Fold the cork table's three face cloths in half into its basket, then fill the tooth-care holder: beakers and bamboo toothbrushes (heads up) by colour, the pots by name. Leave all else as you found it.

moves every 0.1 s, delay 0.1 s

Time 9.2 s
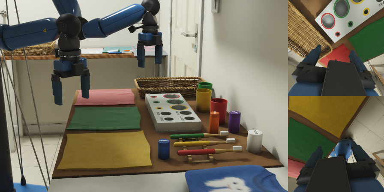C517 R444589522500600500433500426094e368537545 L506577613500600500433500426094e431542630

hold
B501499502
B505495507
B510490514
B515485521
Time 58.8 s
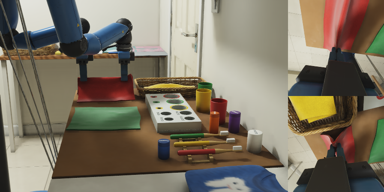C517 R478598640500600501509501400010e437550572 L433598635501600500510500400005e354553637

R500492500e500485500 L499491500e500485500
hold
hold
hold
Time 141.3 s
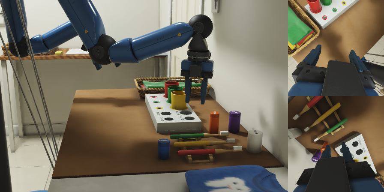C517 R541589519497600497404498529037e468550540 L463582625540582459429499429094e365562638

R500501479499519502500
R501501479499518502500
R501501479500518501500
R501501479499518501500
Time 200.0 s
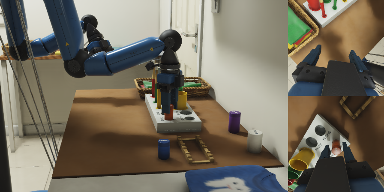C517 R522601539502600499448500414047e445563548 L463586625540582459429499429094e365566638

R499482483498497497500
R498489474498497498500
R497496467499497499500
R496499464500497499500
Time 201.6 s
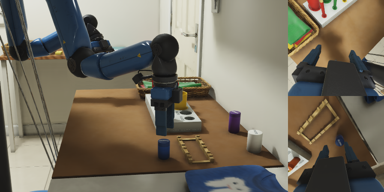C517 R516602483502600500464500407052e452559530 L463586625540582459429499429094e365566638

R498523494500500501500
R499518499
R500512500500500500500
R500506501
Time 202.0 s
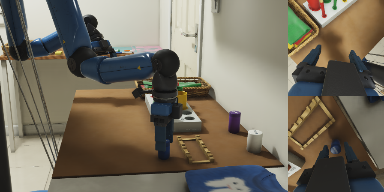C517 R516610481501600500464500407052e452559530 L463586625540582459429499429094e365566638

hold
R500500500
hold
R500500500500500500492
hold
R500499500
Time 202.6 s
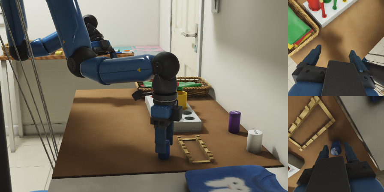C517 R516611481501600500464500407052e452559530 L463586625540582459429499429094e365566638

hold
R500500500500500500492
R500500500
R500500500500500500492
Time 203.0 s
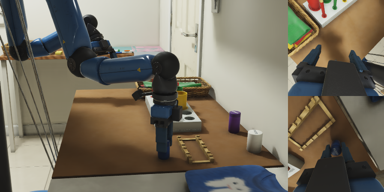C517 R516611481501600500464500407036e452559530 L463586625540582459429499429094e365566638

hold
R500499500500500500492
hold
R500500500500500500492
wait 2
R500496500
R500491500
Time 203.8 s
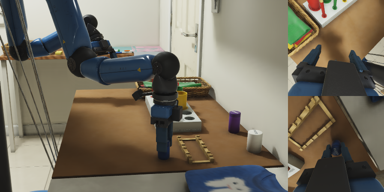C517 R516611481500600500464500407033e452559530 L463586625540582459429499429094e365566638

R500485501
R501481504
R506481511500498501500
R511484517500495501500
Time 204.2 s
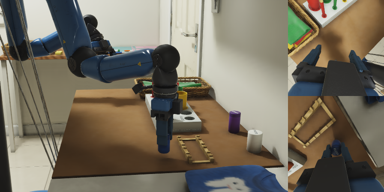C517 R516605482501600500464500407033e453559530 L463586625540582459429499429094e365566638

R515489521500494500500
R518493523500495500500
R518495524500495500500
R517496524500495500500
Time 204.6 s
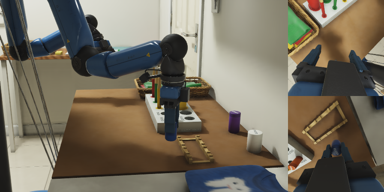C517 R522600491500600500471500404033e456558532 L463586625540582459429499429094e365566638

R515497525501495500500
R514498526501495500500
R514498526500495499500
R514498526500495499500
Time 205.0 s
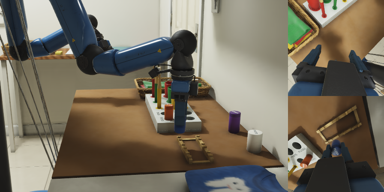C517 R529599502500600500479500402033e459558535 L463586625540582459429499429094e365566638

R513498527500495500500
R512498527500495500500
R511498527501495500500
R510499528501495500500
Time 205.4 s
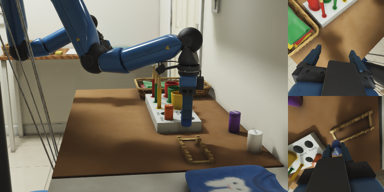C517 R535598514500600499487499401033e461557539 L463586625540582459429499429094e365566638

R509499529500495500500
R507499529500495500500
R505501529500495500500
R503503528500495500500
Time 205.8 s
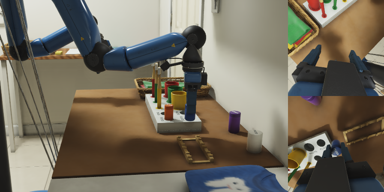C517 R539598527500600500494500400033e463557543 L463586625540582459429499429094e365566638

R502504525501495500500
R501504521501496500500
R500504515
R500502510500498499500
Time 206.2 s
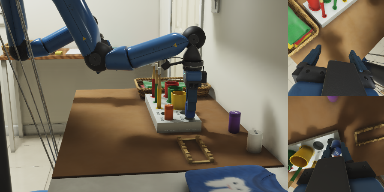C517 R540600539500600500502500400033e462558547 L463586625540582459429499429094e365566638

R500501505
hold
hold
hold
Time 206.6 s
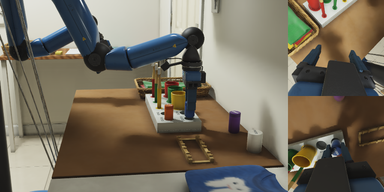C517 R540600540500600500503500400033e462558547 L463586625540582459429499429094e365566638

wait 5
R500500501
R500501502
R500503502
R500504501
R500505500
